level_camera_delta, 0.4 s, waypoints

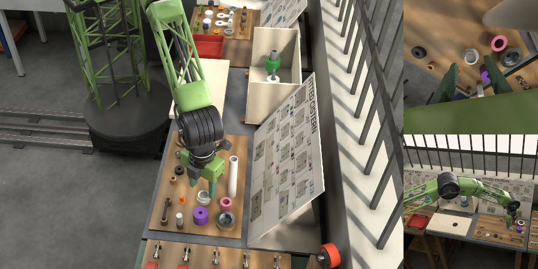R -16 959 736, 0 100 0, 79 0 -61, 54. Base. Camera 1819, -1 71 70, 100 2 0

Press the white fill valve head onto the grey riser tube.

R501517500500500500500 B500500500
